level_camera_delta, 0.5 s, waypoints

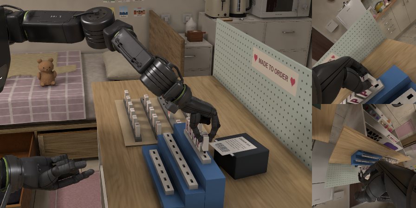R -130 401 649, 96 -25 13, 9 71 70, 29, tips 12 11 104, 12 68 105, 5 37 62, -9 34 56, -18 33 50. L 129 465 908, 14 99 3, -97 14 -20, 10, tips 13 -26 104, 20 -47 106, 6 -49 105, -8 -35 47, -18 -35 43. Base. Camera 627, 0 38 92, 100 -1 0

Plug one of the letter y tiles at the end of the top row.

R500500500501500501501t500500500i500500500m500500499r500500500l500500500 L503505501500489503490t503486496i498508497m499504498r499499500l500500500 B500500500
